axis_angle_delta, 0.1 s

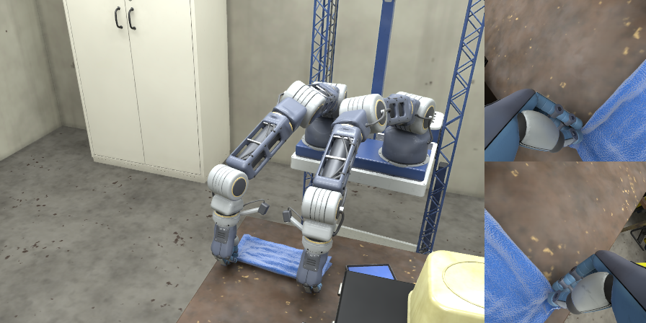R 850 -166 841, -47 -1 -88, 88 2 -47, 0, tips 12 30 105, 15 43 105, 4 42 105, -11 38 102. L 854 35 843, -47 -1 -88, -88 -2 47, 0, tips 13 -31 105, 22 -39 105, 3 -41 105, -11 -38 102. Camera 1666 267 1618, -79 -39 -48, -44 90 -1

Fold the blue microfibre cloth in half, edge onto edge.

right position: 0.0 0.0 0.0; thumb: 0.2 2.1 -0.8; index: 0.1 -1.2 -0.5; middle: 0.0 -0.4 -0.2; ring: 0.0 0.1 0.0
left position: 0.0 0.0 0.0; gripper: 0.0; thumb: 0.2 -2.0 -0.8; index: -0.6 1.0 -0.5; middle: 0.1 0.4 -0.2; ring: 0.0 0.0 0.0
